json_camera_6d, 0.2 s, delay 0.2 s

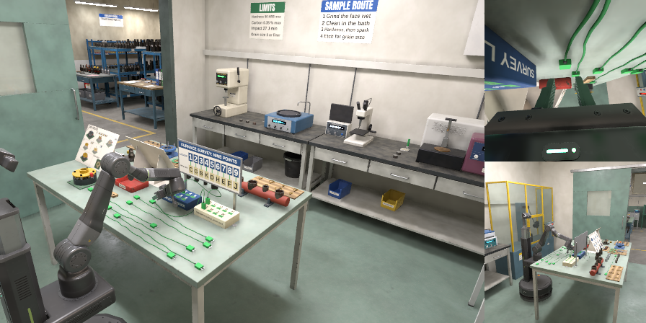R -502 208 1867, -67 33 67, -61 27 -75, 34. Base. Camera 948, 4 -93 -36
{"arm": {"position": [-0.502, 0.208, 1.867], "rotation": [0.422, 0.906, -0.021, -0.610, 0.266, -0.746], "gripper": 0.034}, "base": [0.000, 0.000, 0.000]}

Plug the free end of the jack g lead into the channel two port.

{"arm": {"position": [-0.505, 0.212, 1.870], "rotation": [0.421, 0.907, -0.022, -0.610, 0.266, -0.746], "gripper": 0.034}, "base": [0.000, 0.000, 0.000]}
